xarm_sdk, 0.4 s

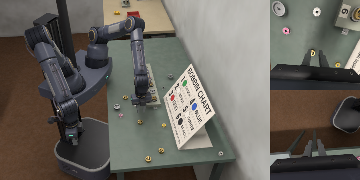R 308 -482 163, 0 0 -100, -50 86 0, 15. L 479 -81 73, 0 1 -100, 79 61 0, 22. Base. Camera 889 -1094 1155, -31 70 -65, 91 41 0
right.set_servo_cartesian([307.9, -481.9, 162.6, 179.8, -0.1, -149.7])
right.set_gripper_position(115)
left.set_servo_cartesian([479.4, -81.4, 73.5, 179.8, -0.2, 127.5])
left.set_gripper_position(172)
base.move(0.0, 0.0, 0.0)

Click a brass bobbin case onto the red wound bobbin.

right.set_servo_cartesian([307.9, -481.7, 162.6, 179.8, -0.1, -149.7])
left.set_servo_cartesian([487.4, -112.8, 72.6, 179.6, 0.0, 119.6])
